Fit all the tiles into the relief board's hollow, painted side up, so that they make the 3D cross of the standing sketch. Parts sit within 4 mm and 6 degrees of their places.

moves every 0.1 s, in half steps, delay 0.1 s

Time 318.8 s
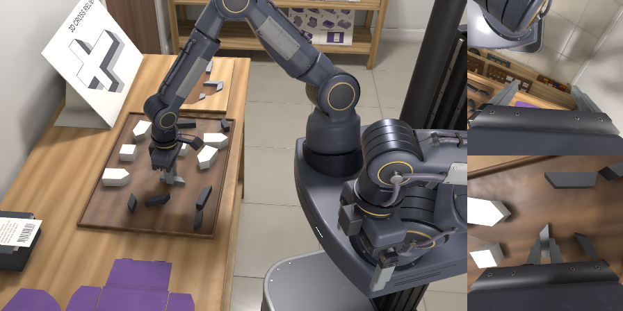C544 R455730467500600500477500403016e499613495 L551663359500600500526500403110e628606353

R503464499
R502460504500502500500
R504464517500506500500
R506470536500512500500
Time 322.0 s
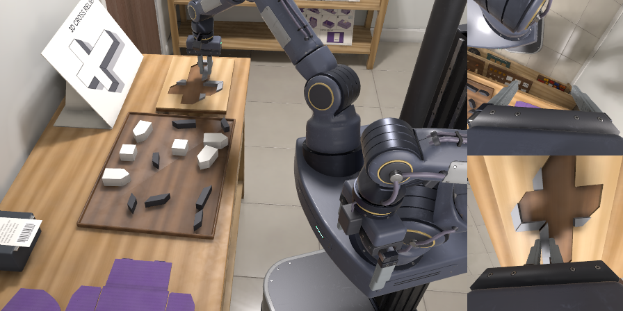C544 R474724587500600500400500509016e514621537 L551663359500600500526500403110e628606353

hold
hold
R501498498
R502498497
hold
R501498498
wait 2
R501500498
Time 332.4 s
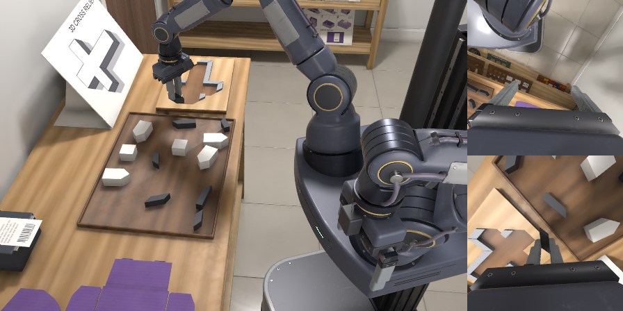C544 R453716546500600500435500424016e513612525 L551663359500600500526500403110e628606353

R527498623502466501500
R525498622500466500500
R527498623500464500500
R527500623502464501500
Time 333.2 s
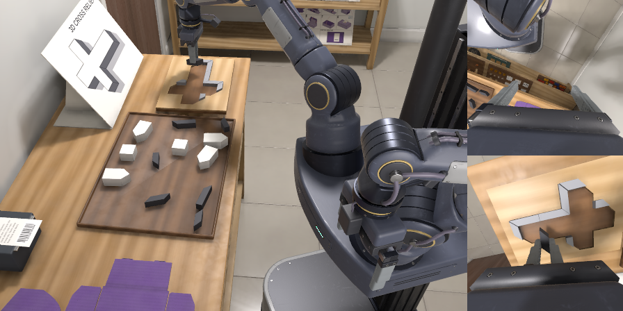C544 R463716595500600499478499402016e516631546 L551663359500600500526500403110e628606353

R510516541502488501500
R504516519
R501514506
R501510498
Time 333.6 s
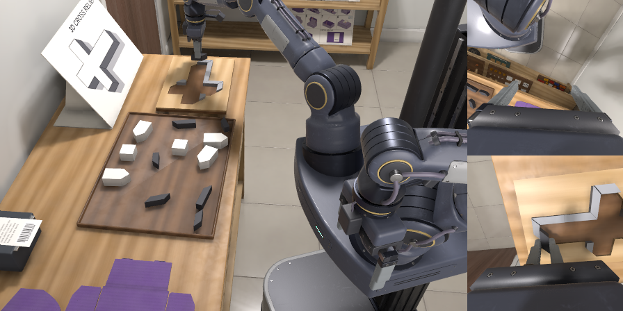C544 R466720609500600500491500400016e516640551 L551663359500600500526500403110e628606353

hold
R501500498
hold
hold
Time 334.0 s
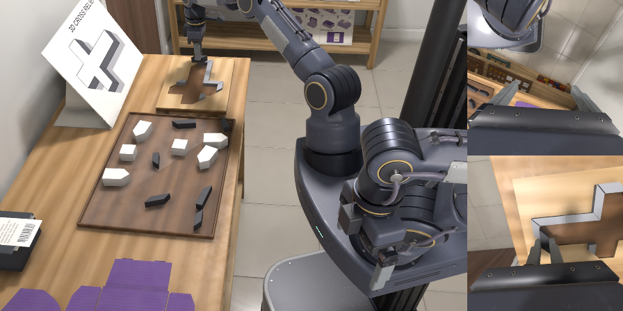C544 R466722609500600500491500400016e515641552 L551663359500600500526500403110e628606353

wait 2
R501498498500498500500
R502498497
hold
R502496497
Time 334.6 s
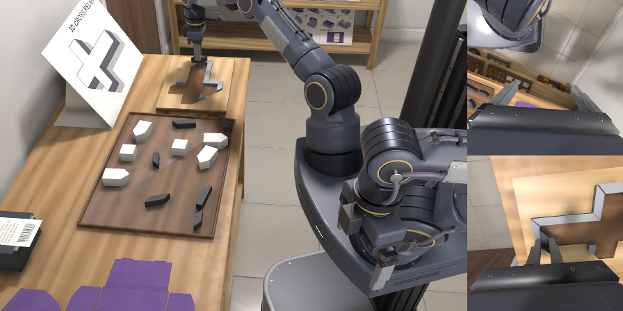C544 R466722608500600500491500400016e515641552 L551663359500600500526500403110e628606353

hold
hold
R500500500
R500502500500502500500
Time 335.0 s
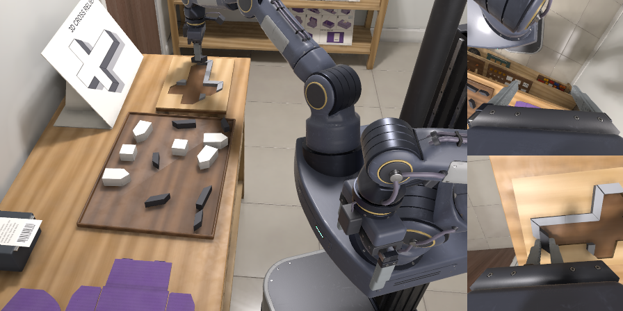C544 R466722608500600500491500400016e516641551 L551663359500600500526500403110e628606353

R500506500
R501510498
R501516498
R501518498
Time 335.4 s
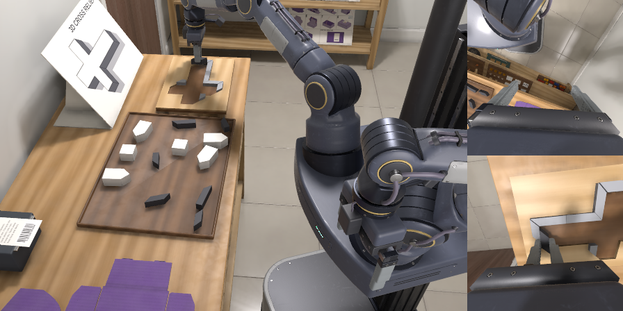C544 R466724608500600500491500400016e515642552 L551663359500600500526500403110e628606353

R502512501
R502506501
hold
R501500498
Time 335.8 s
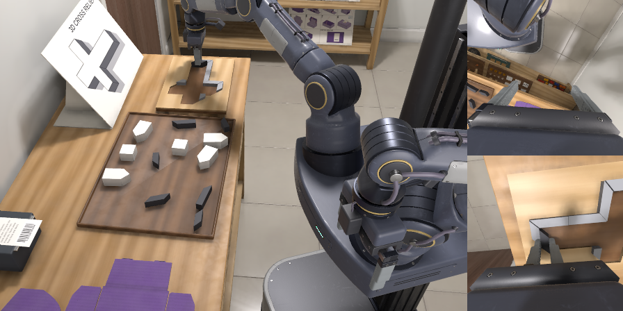C544 R466727609500600500490500400016e515644552 L551663359500600500526500403110e628606353

R501500498
hold
hold
R501500498500500500510
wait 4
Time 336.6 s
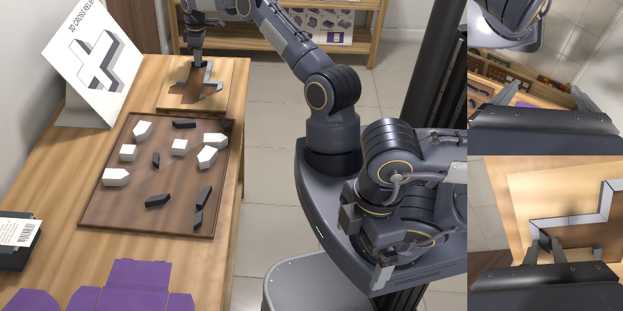C544 R466727608500600500491500400026e515644552 L551663359500600500526500403110e628606353

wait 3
R501480498
R502464497500500500503
R507462481500506500500
R513470461500514500500e521442485
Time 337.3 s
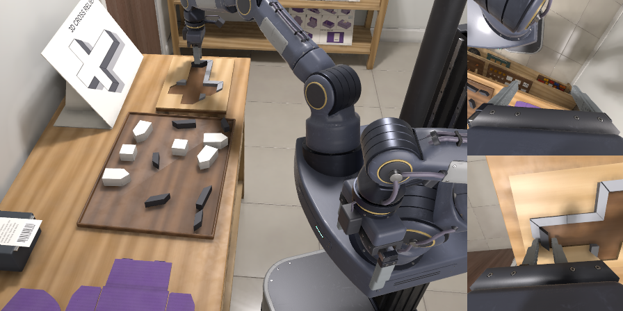C544 R466723608500600500491500400026e515642552 L550663359500600500526500403110e628606353

R520476434500524500500
R528484409500534500500
R535488387500542500500
R539494378500546500500
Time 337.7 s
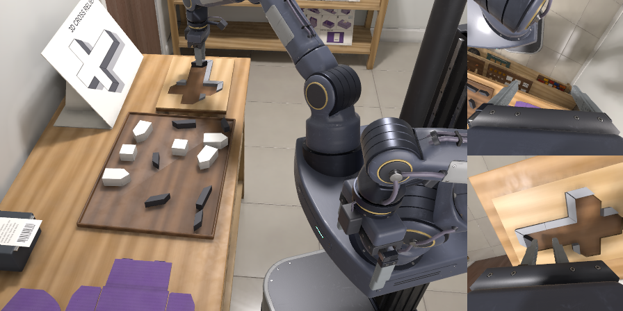C544 R470719595500600500473500404029e520626545 L551663359500600500526500403110e628606353

R540498372498548499500
R540498372498548499500
R540498372498548499500
R541498374498546499500
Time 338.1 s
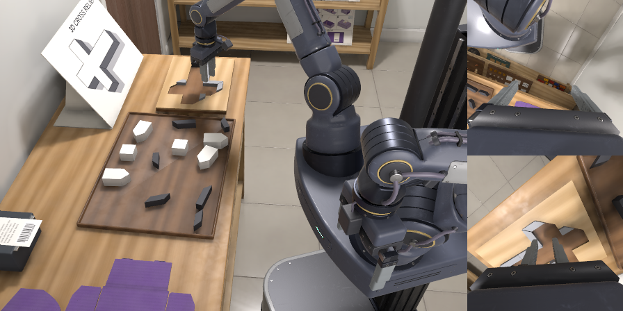C544 R478718567500600501441500420029e526608532 L551663359500600500526500403110e628606353

R540500372498548499500
R539500373498548499500
R535500387498542499500
R529502408500536500500
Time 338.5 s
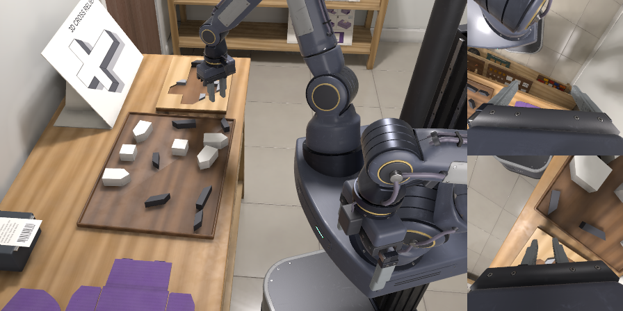C544 R486718540500600500416500446029e532599521 L551663359500600500526500403110e628606353

R522510434500526500500
R514514455498518499500
R507514478
R504512493
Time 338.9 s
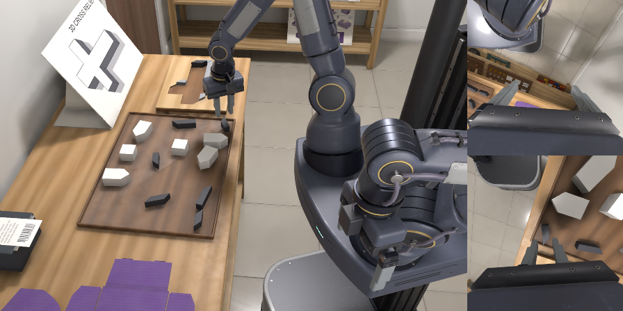C544 R491720524500600500407500464029e534596517 L551663359500600500526500403110e628606353

R500508500
R500504500
R500502500
hold
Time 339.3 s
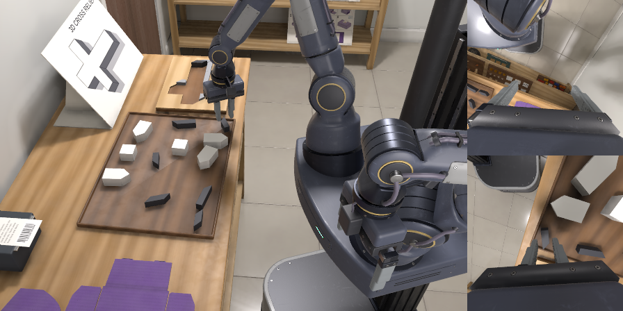C544 R491722523500600500406500465029e532597517 L551663359500600500526500403110e628606353

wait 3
R502500501
hold
R502500501
hold
hold
R500506500
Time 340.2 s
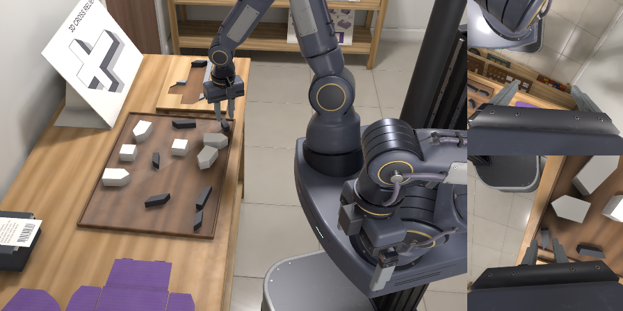C544 R491722523500600500406500465029e532597517 L551663359500600500526500403110e628606353

R499514502
R501520503
R502524501
R503520499
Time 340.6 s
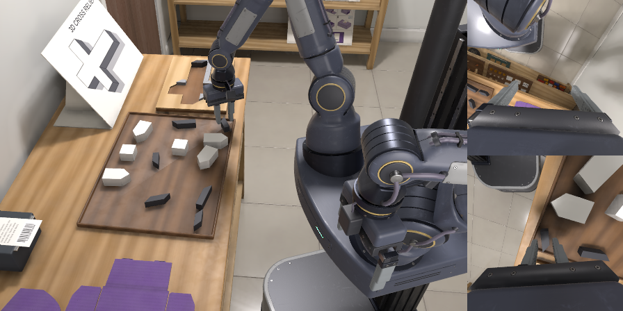C544 R491726524501600500406500465029e529599518 L551663359500600500526500403110e628606353

R500510500
hold
hold
R500500500500500500480
hold
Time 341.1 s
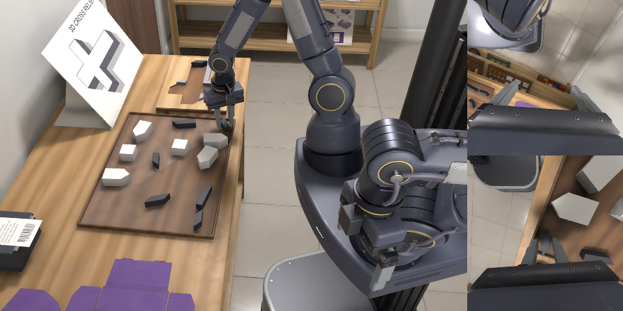C544 R491728524500600500406500465029e526600518 L551663359500600500526500403110e628606353

hold
R503498499
hold
hold
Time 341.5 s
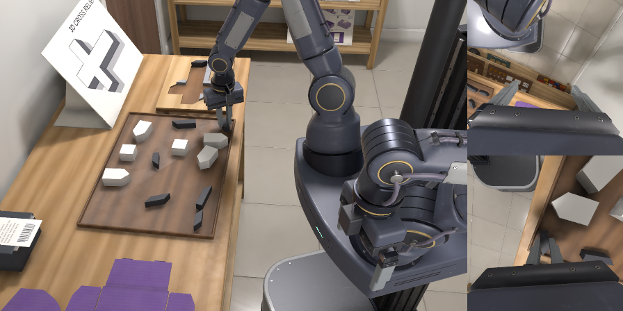C544 R491728524501600500406501465016e526600518 L551663359500600500526500403110e628606353

hold
hold
R500484500
R500468500
R503456499
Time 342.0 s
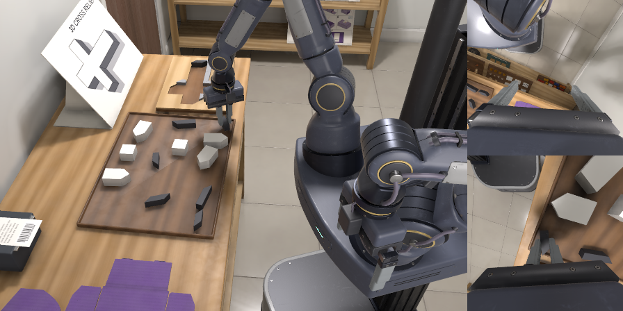C544 R491727524501600500406500465016e527600518 L551663359500600500526500403110e628606353

R502452501500498500500
R497462505500488500500
R494478510500476500500
R488488519500462500500
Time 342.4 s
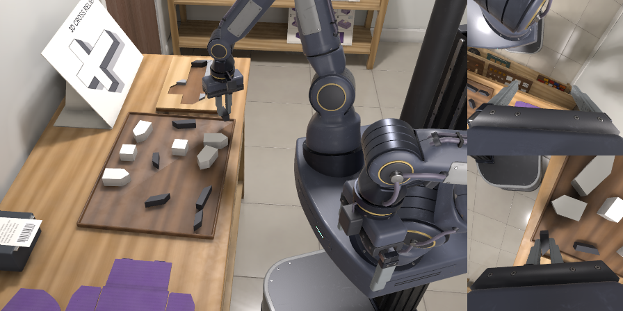C544 R490718524500600500409500458016e535596517 L551663359500600500526500403110e628606353

R482492524500448500500
R479496529500434500500
R478498531500426500500
R477498533500424500500
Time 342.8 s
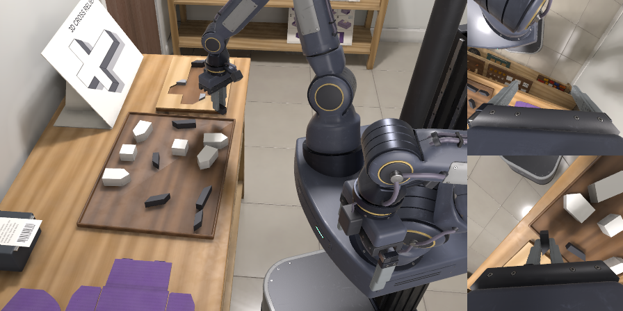C544 R486716530500600500434500425016e535597519 L551663359500600500526500403110e628606353

R479498534500422500500e492514524
R479500534499422502500
R477500533499424502500
R477498533502424501500
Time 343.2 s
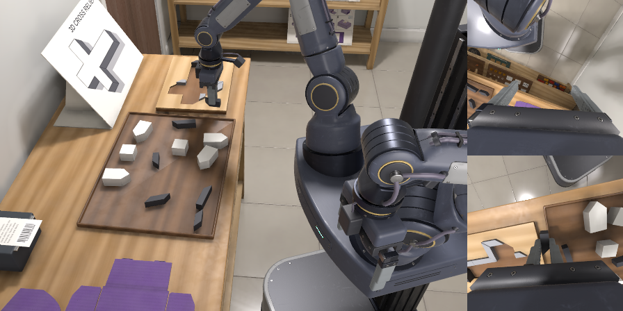C544 R481716537500600499488499401016e533600523 L551663359500600500526500403110e628606353

R477498533502424501500
R477500533500422500500
R476500535500420500500
R477500533502424501500
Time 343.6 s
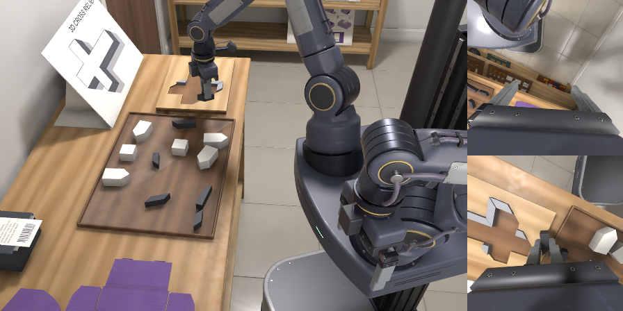C544 R477716544500600500539500408016e530603527 L551663359500600500526500403110e628606353

R477498533502424501500
R479498534500424500500
R480500532500424500500
R479502529500430500500
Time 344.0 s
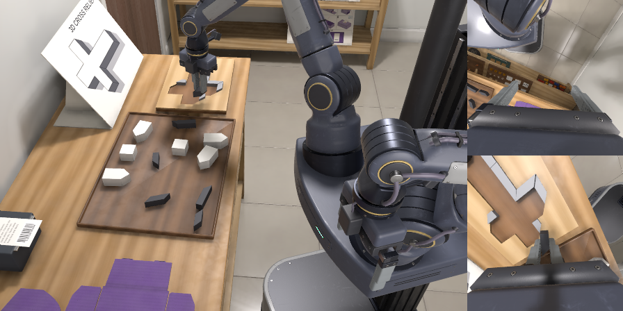C544 R471716552501600500587500450016e528607532 L551663359500600500526500403110e628606353

R482504524500442500500
R489510517501458503500
R494516510501474503500
R497518505500488500500
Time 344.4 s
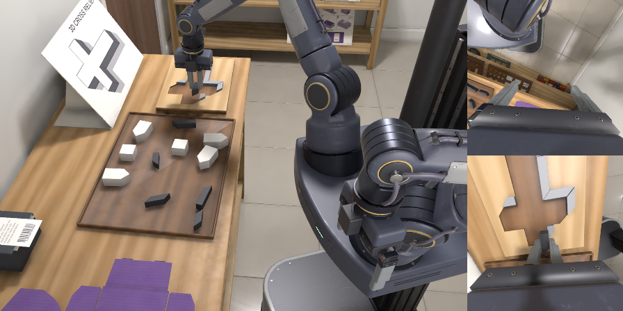C544 R467718557500600500599500487016e526612537 L551663359500600500526500403110e628606353

R499516502500496500500
R501510498
R503506499
hold
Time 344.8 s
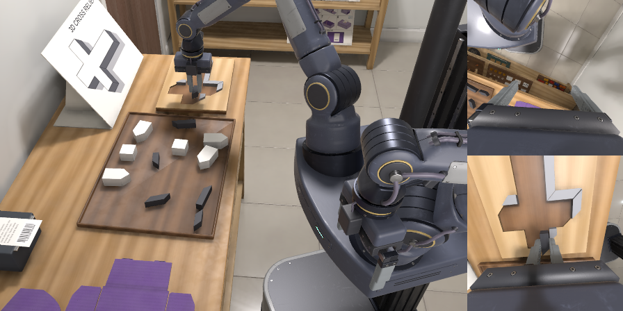C544 R467722557500600500600500491016e525614538 L551663359500600500526500403110e628606353

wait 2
R501500498
R502502497
R502506497
R501510498
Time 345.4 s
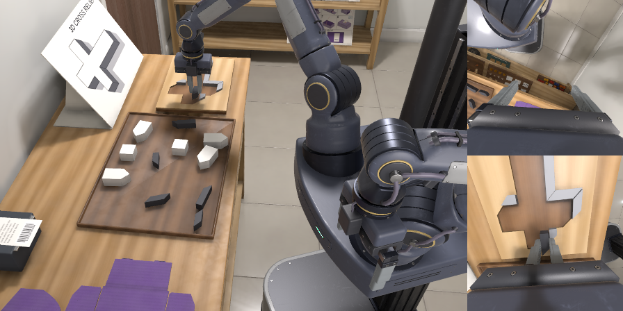C544 R467722557500600500600500491016e525614538 L551663359500600500526500403110e628606353

R503516499
R503520499
R503514499
R503506499500498500500
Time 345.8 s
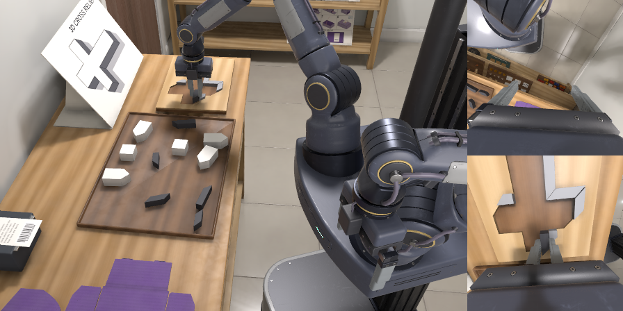C544 R467726557500600500600500491016e523616539 L551663359500600500526500403110e628606353

R504502498
hold
R501500498
hold
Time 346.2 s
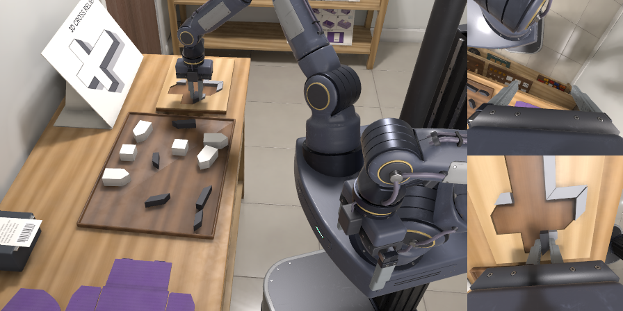C544 R467727557500600500600500492016e523616539 L551663359500600500526500403110e628606353

hold
R503500499500500500510
hold
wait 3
R500498500
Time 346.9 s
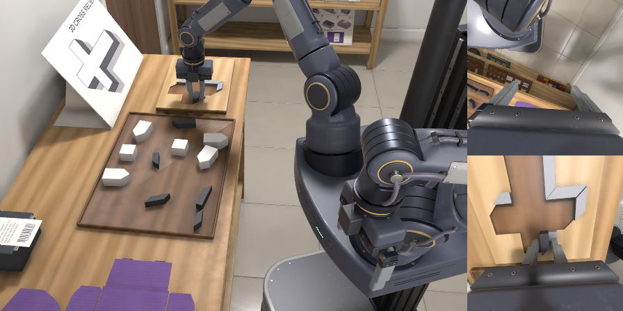C544 R467727557500600500600500492026e523616539 L551663359500600500526500403110e628606353

hold
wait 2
R501480498
R502464497500500500503
R502462482
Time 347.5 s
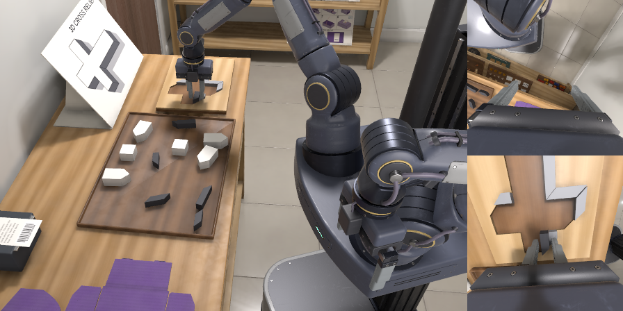C544 R467726557500600500600500492026e524616539 L550663359500600500526500403110e628606353

R503470462
R506480433
R507486410
R510490390
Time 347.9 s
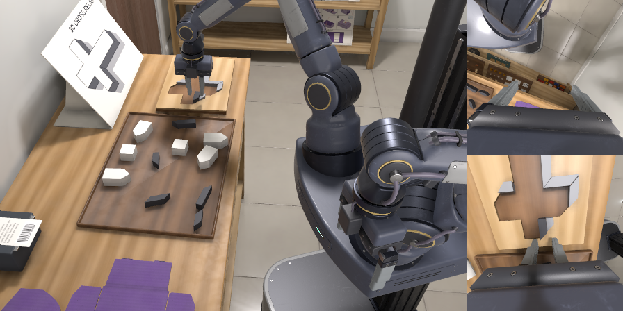C544 R468720549500600500600500492029e526610535 L551663359500600500526500403110e628606353

R510494381
R511498377e494486475
R510498374498498499500
R510498374
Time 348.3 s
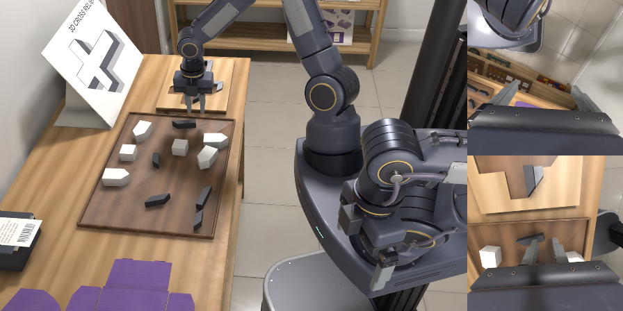C544 R470718523500600500600500492029e526605528 L551663359500600500526500403110e628606353

R509498376
R510500379
R510500374
R509498376
